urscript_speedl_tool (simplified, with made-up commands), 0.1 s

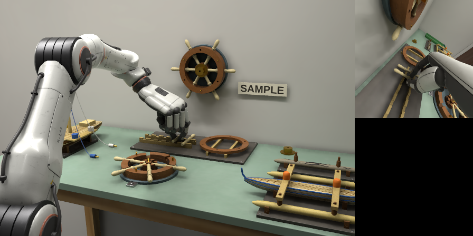R -22 397 1182, 9 99 8, 91 -5 -41, 0, tips 32 60 176, 31 86 178, 8 51 103, -13 47 96, -28 48 88. Base. Camera 436, -1 27 96, 100 3 0

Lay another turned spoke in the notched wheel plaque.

speedl(in_tool([-0.112, 0.019, -0.113, 0.04, 0.00, 0.44]), a=5)
rq_move(255)
set_thumb([-0.032, -0.061, 0.013])
set_index([0.000, 0.000, 0.000])
set_middle([0.000, 0.000, 0.000])
set_ring([0.000, 0.000, 0.000])
set_little([0.000, 0.000, 0.000])
set_base([0.000, 0.000, 0.00])
